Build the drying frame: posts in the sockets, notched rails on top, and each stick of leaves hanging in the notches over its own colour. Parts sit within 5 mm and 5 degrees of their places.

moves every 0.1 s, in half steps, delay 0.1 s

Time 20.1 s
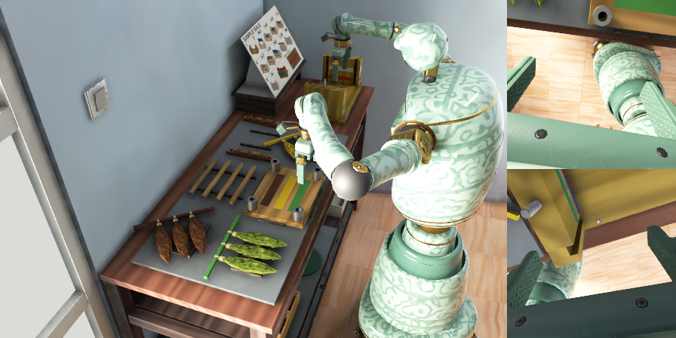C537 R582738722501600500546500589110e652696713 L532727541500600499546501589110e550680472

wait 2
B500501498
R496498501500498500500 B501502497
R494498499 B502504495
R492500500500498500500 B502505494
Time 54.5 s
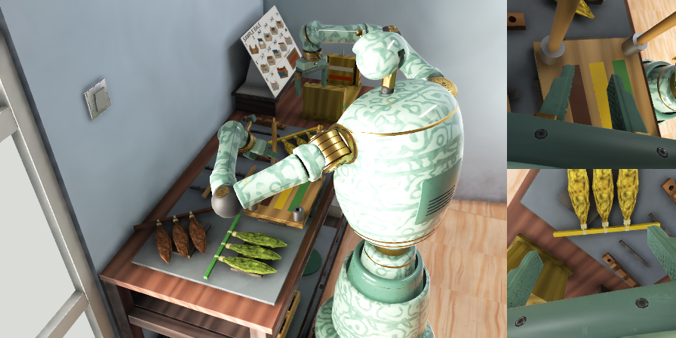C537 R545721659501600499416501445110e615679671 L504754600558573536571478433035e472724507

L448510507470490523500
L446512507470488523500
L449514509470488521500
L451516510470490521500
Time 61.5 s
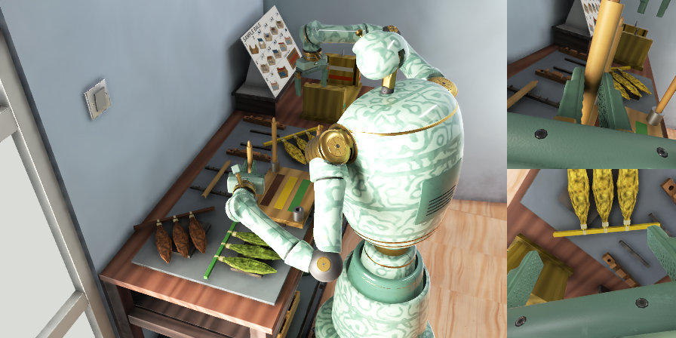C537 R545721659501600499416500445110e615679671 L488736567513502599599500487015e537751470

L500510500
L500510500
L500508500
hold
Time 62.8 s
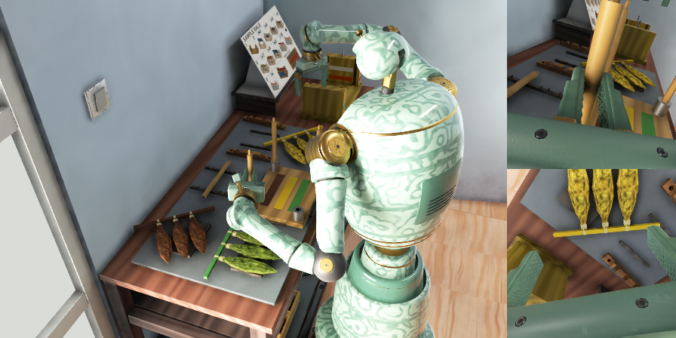C537 R545721659501600499416500445110e615679671 L488744566513502599599500487015e540753472

L500520500
L500516500
L500512500
hold
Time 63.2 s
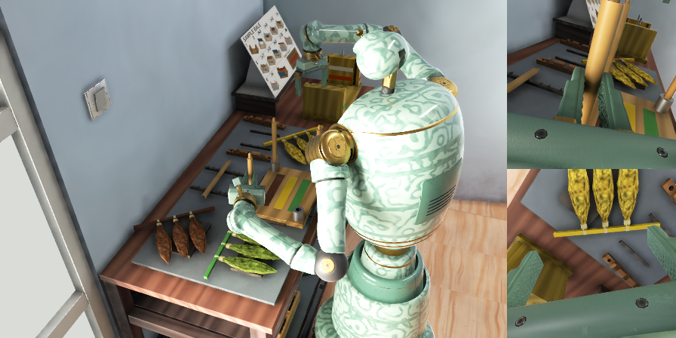C537 R546721659501600499416500445110e615679671 L488747566513501599599501487015e541755473

hold
L498514502
L498516502
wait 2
L498510502
L498504502
L498502502
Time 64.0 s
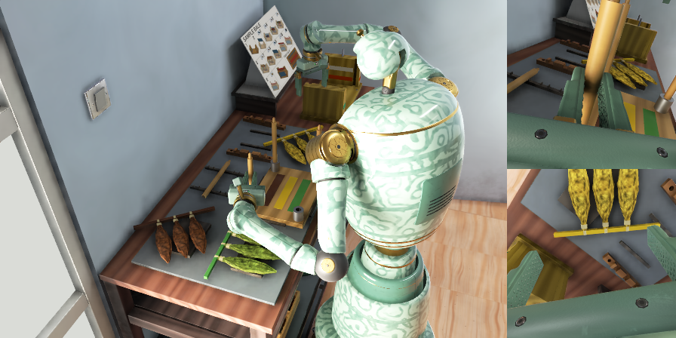C537 R546721659501600499416500445110e615679671 L488747566513501599599501487015e541755473

L500502502500500500521
hold
hold
hold
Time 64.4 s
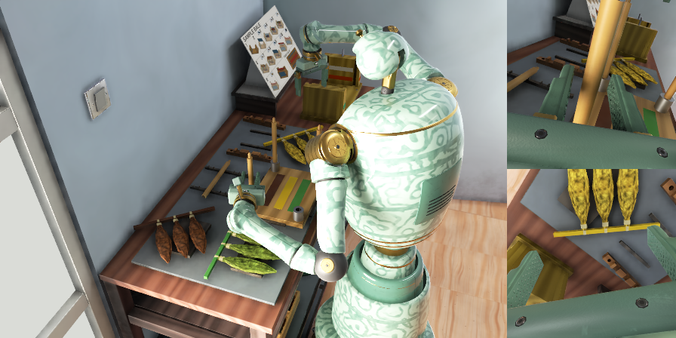C537 R545721659501600499416500446110e615679671 L488747567513502599599500487036e541755473

L500494500
L500472500
L502448500
L502438500
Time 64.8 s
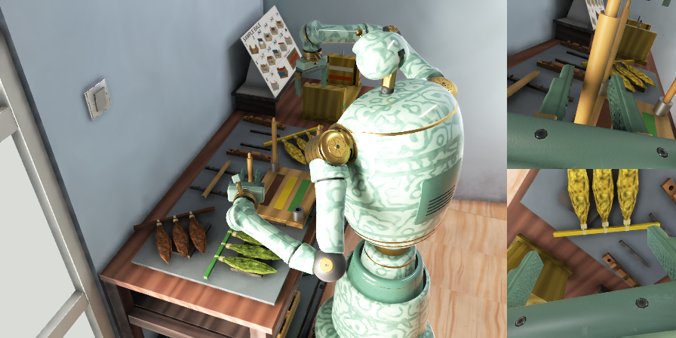C537 R545721659501600499416500445110e615679671 L488743567513502599599500487036e540754473

L502436500
L502438500e475476481
L502438500
L502438502
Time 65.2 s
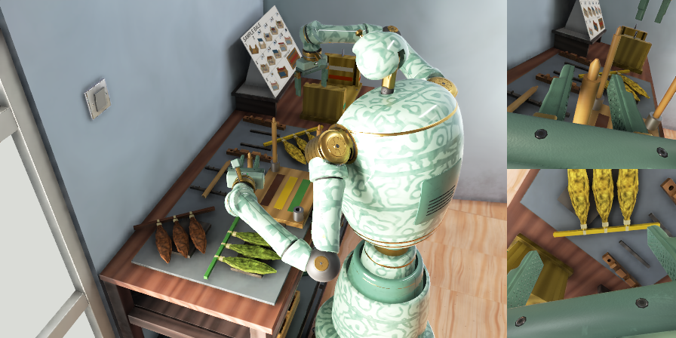C537 R545721659501600499416500445110e615679671 L488729567513502599599500487036e535749469

L502440502
L502464500
L500488500
hold
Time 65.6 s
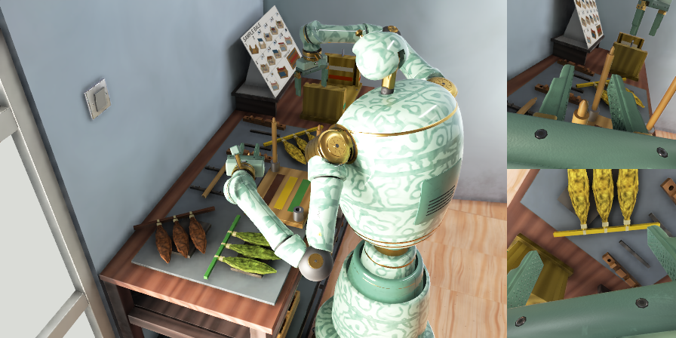C537 R545721659501600499416500445110e615679671 L488719567513502599599500487036e530745466

hold
hold
hold
L495500466500498500500
L488504435500494500500
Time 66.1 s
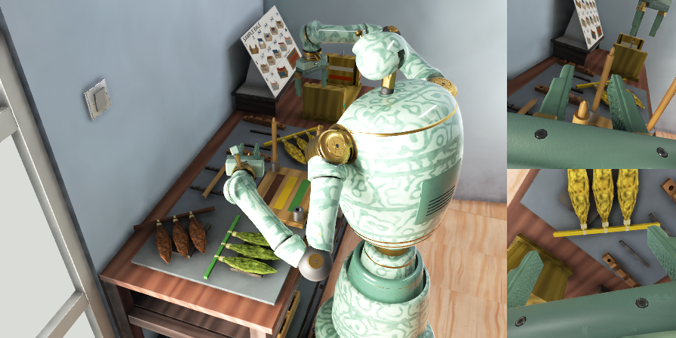C537 R545721659501600499416500446110e615679671 L488719567512502599599500488036e530745467

L478516425498482500500
L464530428496470501500
R500500500 L450542431496464501500e569506506
L438546431498462500500e553510511
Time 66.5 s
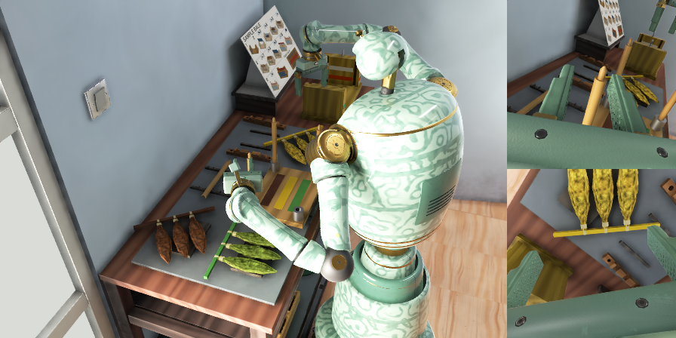C537 R545721659501600499416500445110e615679671 L481724550496504600600501504036e543746466

L428544430500460500500
L424538430502462500500
L426532432502464500500
L431528435502466502500
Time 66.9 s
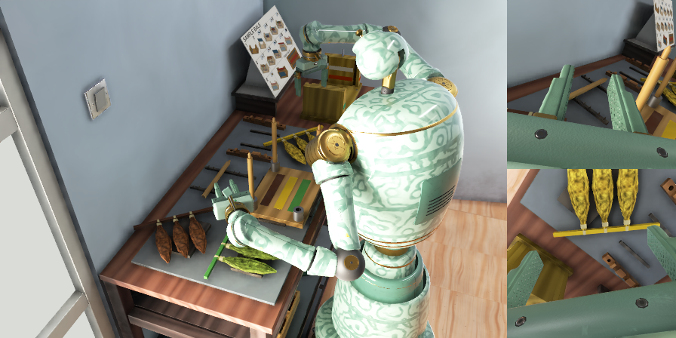C537 R545721659501600499416500445110e615679671 L465733535467503594595500533036e552749469

L448522448502478502500
L465514462502490500500
L482506481500496500500
hold
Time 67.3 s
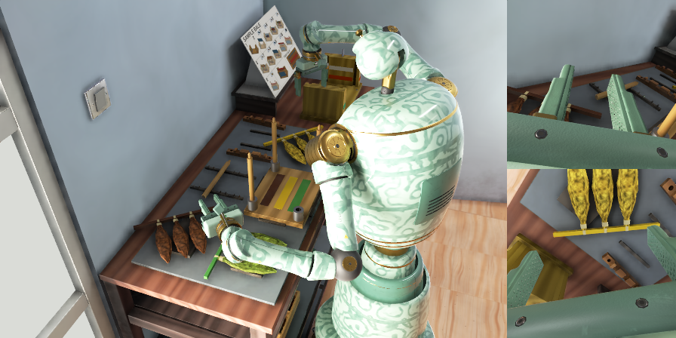C537 R545721659501600499416500445110e615679671 L455738525455501589589500545036e551753472

hold
hold
B500500501
B500500507
B500500520
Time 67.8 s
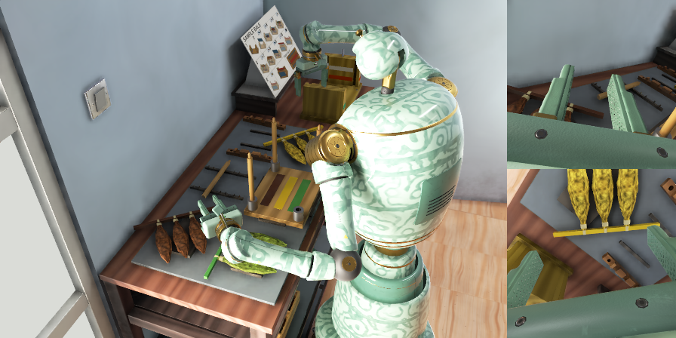C537 R545721659501600499416500445110e615679671 L455737525454502589589500546036e550753472

L502500498 B500500534
B500500546
B500500556
B500500564
